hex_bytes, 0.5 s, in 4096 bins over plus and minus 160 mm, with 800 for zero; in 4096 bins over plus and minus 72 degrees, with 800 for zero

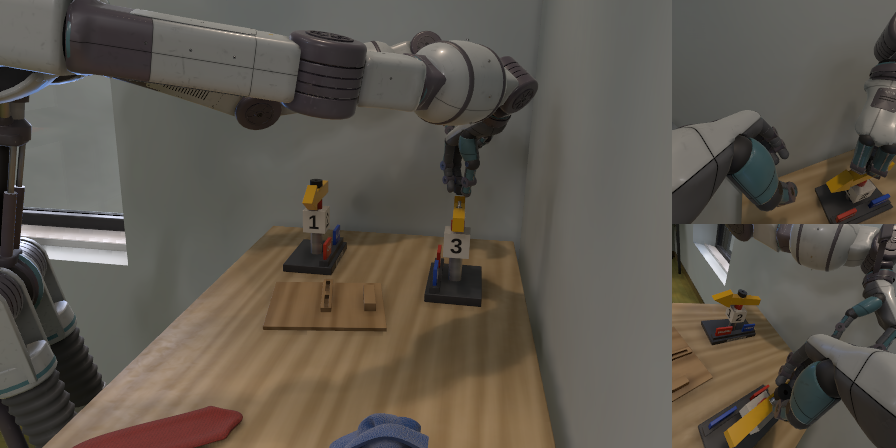R 273 311 1326, 0 100 0, -31 0 95, 22, tips 22 37 153, 34 79 154, 9 80 154. L 317 238 1513, -8 93 -36, -98 0 21, 41, tips 21 -28 153, 30 -88 154, 6 -89 154. Base. Camera 549, 0 29 96, 100 0 0

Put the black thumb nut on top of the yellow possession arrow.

7FD8048127FF7FD7F8F06800800800800800800800800800800800800800800800A85800800800800800800800800800800800800
